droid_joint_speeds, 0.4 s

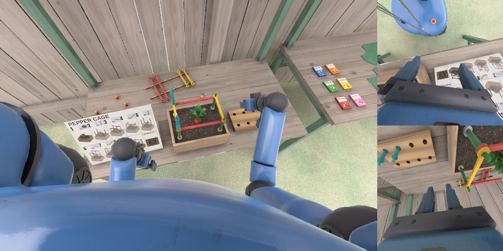R joints 1 9 108 13 -87 -22, 582 -173 984, 50 22 -84, -40 92 1, 30. L joints 10 -35 143 0 -108 -10, 212 238 935, 0 0 -100, 0 100 0, 94. Torso joints 748. Base. Camera 91 12 1653, 43 9 -90, 19 -98 0

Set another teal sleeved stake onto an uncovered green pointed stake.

[0.30, 0.22, -0.57, -0.12, 0.29, 0.11, 0.68, 0.00, 0.00, 0.00, 0.00, 0.00, 0.00, 0.00, 0.000, 0.000, 0.000, 0.000]
